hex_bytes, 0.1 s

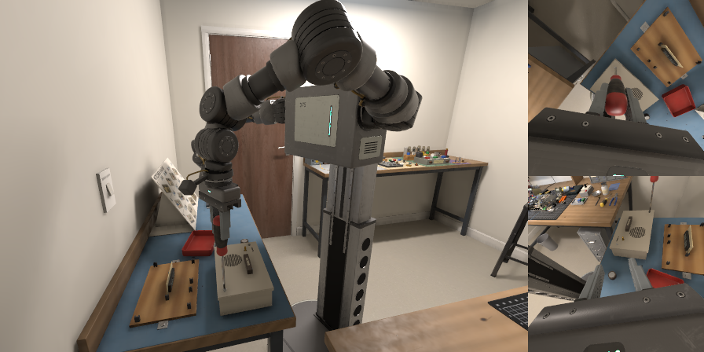R -161 317 870, 51 54 -67, -80 1 -60, 44. L -106 279 510, -1 100 -1, -67 0 74, 29. Base. Camera 518, 0 27 96, 100 0 0

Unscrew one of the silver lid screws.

80080080080080080098C7FD8087F77EC80CAEAFFF800800800
